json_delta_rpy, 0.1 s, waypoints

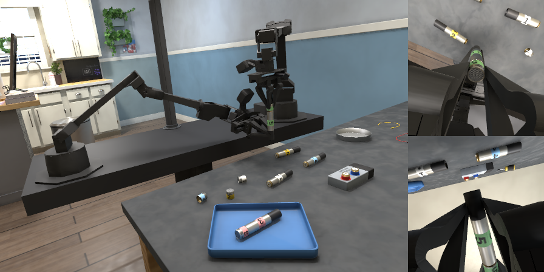R 367 131 99, 93 25 -25, -26 96 -2, 19. L 371 133 193, 0 0 -100, 27 -96 0, 19. Camera 1051 -428 370, -87 41 -29, 45 89 -10

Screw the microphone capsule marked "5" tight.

{"right": {"position": {"x": 0.6, "y": 0.1, "z": 0.4}, "rotation": {"roll": -0.2, "pitch": 0.1, "yaw": -0.2}, "grip": 0.14}, "left": {"position": {"x": 0.2, "y": 0.2, "z": 0.4}, "rotation": {"roll": 0.1, "pitch": 0.0, "yaw": -22.4}, "grip": 0.13}}
